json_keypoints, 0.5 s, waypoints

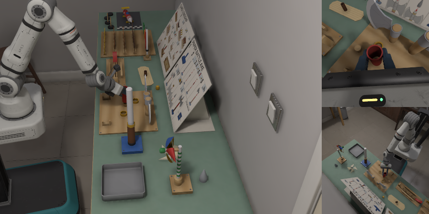R 564 -23 86, 63 37 -68, 50 -86 0, 30. Base. Camera 309 -1521 1167, 22 76 -61, 96 -27 1
{"arm": {"points": [487.9, -67.8, 167.5, 551.3, -1.8, 86.0, 576.6, -45.1, 86.0]}, "base": [0.0, 0.0, 0.000]}

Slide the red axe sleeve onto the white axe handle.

{"arm": {"points": [471.1, -147.7, 337.3, 549.4, -99.0, 256.7, 560.4, -146.4, 253.5]}}
